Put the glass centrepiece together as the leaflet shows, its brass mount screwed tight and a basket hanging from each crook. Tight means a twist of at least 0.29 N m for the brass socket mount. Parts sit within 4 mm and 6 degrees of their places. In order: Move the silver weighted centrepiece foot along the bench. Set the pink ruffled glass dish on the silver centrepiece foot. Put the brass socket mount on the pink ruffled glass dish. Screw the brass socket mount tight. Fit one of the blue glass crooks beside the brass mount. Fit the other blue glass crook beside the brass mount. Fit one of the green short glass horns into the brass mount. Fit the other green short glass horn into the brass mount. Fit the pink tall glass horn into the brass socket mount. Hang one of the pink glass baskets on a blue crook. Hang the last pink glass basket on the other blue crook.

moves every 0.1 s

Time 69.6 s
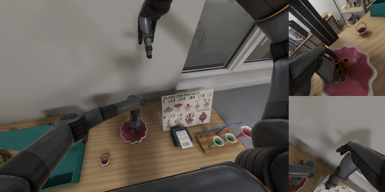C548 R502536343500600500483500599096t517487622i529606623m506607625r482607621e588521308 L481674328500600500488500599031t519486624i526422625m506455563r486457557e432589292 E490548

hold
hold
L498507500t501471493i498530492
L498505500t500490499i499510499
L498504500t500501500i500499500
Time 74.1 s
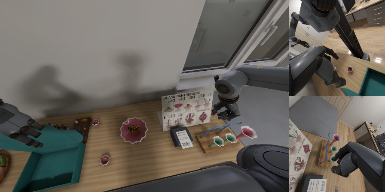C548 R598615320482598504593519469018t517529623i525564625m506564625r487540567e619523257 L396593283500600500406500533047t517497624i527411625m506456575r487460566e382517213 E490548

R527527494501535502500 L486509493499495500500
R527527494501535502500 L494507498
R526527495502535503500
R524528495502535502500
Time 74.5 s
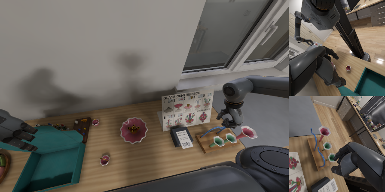C548 R610627318483597515564523427018t517529623i525564625m506564625r487540567e620526259 L393595281500600499404501529047t517497624i527411625m506456575r487460566e383516212 E490548

R523528495502534502500
R519527497503529501500
R515526499502524501500
R508523502501515500500 L499501500
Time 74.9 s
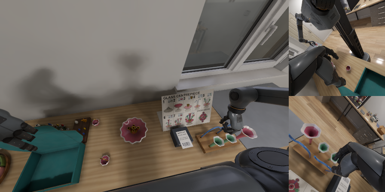C548 R618639317490596525525526407018t517529623i525564625m506564625r487540567e621531263 L393595281500600499404500529047t517497624i527411625m506456575r487460566e383516212 E490548

R502519504501507500500
R500511502
hold
hold
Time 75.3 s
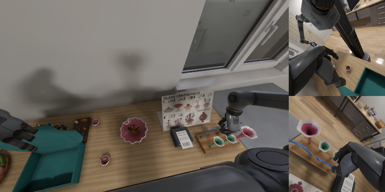C548 R619645318491596526518527406018t517529623i525564625m506564625r487540567e622534265 L393595281500600499404500529047t517497624i527411625m506456575r487460566e383516212 E490548

hold
hold
hold
R497506503500499499500
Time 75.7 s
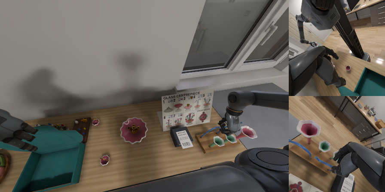C548 R619644318491596526519527406018t517529623i525564625m506564625r487540567e622534265 L393595281500600499404500529047t517497624i527411625m506456575r487460566e383516212 E490548

R495512505500499498500
R495515506
R498516505
R499516504e499508509
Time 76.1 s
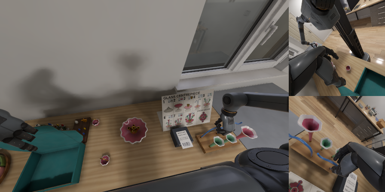C548 R618651320493596526520527406018t517529623i525564625m506564625r487540567e622539269 L393595281500600499404500529047t517497624i527411625m506456575r487460566e383516212 E490548

R499513504e498506510
R499507503
L500500500
hold
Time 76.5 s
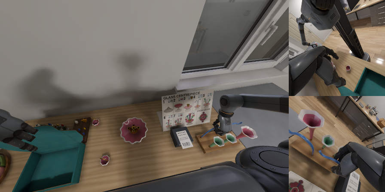C548 R617654321493596526520527406018t517529623i525564625m506564625r487540567e621541272 L393595281500600499404500529047t517497624i527411625m506456575r487460566e383516212 E490548

Rt500502500i500498500m500497500
Rt500504500i500495500m500495500
Rt500504500m500495500
Rt500504500i500495500m500495500
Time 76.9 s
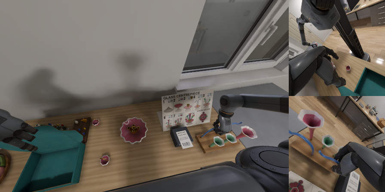C548 R617654321493596526520527406010t517533623i525560625m506559625r487540567e621541272 L393595281500600499404500529047t517497624i527411625m506456575r487460566e383516212 E490548

Rt500504500i500495500m500495500
Rt500504500i500495500m500495500
Rt500504500i499495500m500495500
Rt500504500i500495500m500495500
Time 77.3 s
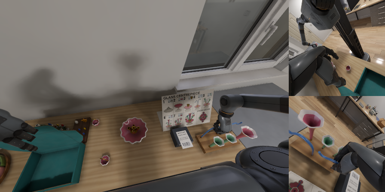C548 R617654321493596526520527406001t517537623i524554625m506554625r487540567e621541272 L393595281500600499404500529047t517497624i527411625m506456575r487460566e383516212 E490548

R500499500t500504500
R500492500496499499500t500501500i500499499m500498499
R500484501492499498500t501507497i500496498m500496497r500500499
R499481502488500497500t502514495i499493497m500493496r500500497
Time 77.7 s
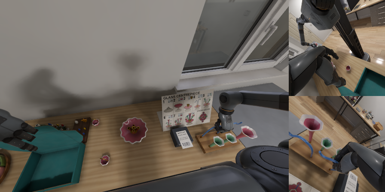C548 R618650321495598518521519404000t517539623i524552624m506552624r487540566e621541273 L393595281500600499404500529047t517497624i527411625m506456575r487460566e383517212 E490548

R499482501486500497500t502517493i499491497m500492496
R499482501487500497500r500500497
R500483501489500497500r500500497
R500489501494500498500i499491496m500494497r500500497
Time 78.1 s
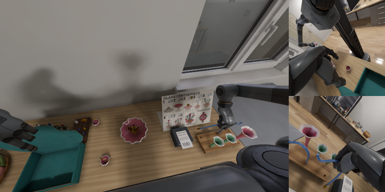C548 R618642321499600500521501402000t517542622i524552625m506549623r487540562e620543277 L393595281500600499404500529047t517497624i527411625m506456575r487460566e383516212 E490548

Rr500500497
Rt502514495r500500497
hold
R499499500r500501498
